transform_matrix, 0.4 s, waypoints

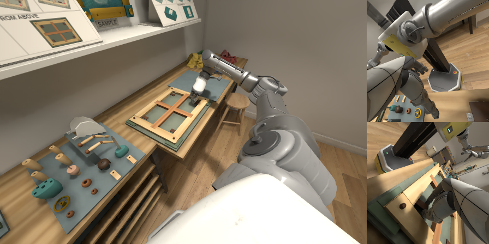R 574 -497 35, 28 19 -94, -50 87 2, 5, tips 16 36 134, 17 66 135, 7 48 68, -11 46 60. L 306 361 218, 0 0 -100, 71 71 0, 104, tips 9 10 133, 25 -112 135, 6 -113 135, -11 -113 131. Base. Head -38 46. Camera 117 -50 501, 54 -43 -72, -62 -78 0
right matrix: -0.819 -0.499 0.282 0.574 -0.463 0.866 0.186 -0.497 -0.337 0.022 -0.941 0.035; gripper: 0.005; thumb: 0.016 0.036 0.134; index: 0.017 0.066 0.135; middle: 0.007 0.048 0.068; ring: -0.011 0.046 0.060
left matrix: -0.705 0.709 0.002 0.306 0.709 0.705 0.002 0.361 0.000 0.003 -1.000 0.218; gripper: 0.104; thumb: 0.009 0.010 0.133; index: 0.025 -0.112 0.135; middle: 0.006 -0.113 0.135; ring: -0.011 -0.113 0.131
base: 0.000 0.000 0.000
head: -0.669 0.800

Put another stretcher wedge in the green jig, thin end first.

right matrix: -0.820 -0.499 0.281 0.572 -0.464 0.866 0.186 -0.499 -0.336 0.022 -0.941 0.034; gripper: 0.000; thumb: 0.018 0.048 0.131; index: 0.019 0.054 0.131
left matrix: -0.705 0.709 0.003 0.306 0.709 0.705 0.001 0.361 -0.002 0.003 -1.000 0.218
